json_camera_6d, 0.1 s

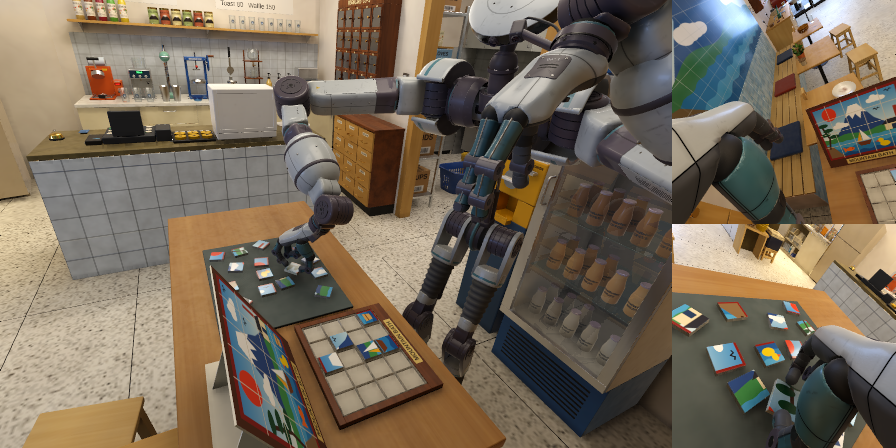R -129 136 1071, -5 88 47, -88 -26 40, 22, tips 24 28 134, 25 87 135, 9 54 81. L 211 -47 454, -5 88 46, 75 -28 60, 119, tips 22 14 152, 30 -130 154, 6 -130 154. Base. Camera 666, 5 -88 -47
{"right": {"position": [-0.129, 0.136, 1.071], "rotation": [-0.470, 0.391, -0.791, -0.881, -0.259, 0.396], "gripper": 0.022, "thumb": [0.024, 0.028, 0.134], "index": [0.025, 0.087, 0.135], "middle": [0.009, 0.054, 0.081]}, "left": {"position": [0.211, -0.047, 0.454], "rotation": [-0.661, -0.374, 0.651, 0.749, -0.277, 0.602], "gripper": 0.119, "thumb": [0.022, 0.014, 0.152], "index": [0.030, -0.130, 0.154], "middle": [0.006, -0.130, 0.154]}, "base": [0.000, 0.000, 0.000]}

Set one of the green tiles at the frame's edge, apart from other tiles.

{"right": {"position": [-0.103, 0.157, 1.024], "rotation": [-0.695, 0.308, -0.650, -0.717, -0.364, 0.594], "gripper": 0.007, "thumb": [0.025, 0.041, 0.129], "index": [0.027, 0.074, 0.130], "middle": [0.009, 0.055, 0.079]}, "left": {"position": [0.212, -0.045, 0.452], "rotation": [-0.661, -0.376, 0.650, 0.749, -0.277, 0.601], "gripper": 0.119, "thumb": [0.022, 0.014, 0.152], "index": [0.030, -0.130, 0.154], "middle": [0.006, -0.130, 0.154]}, "base": [0.000, 0.000, 0.000]}
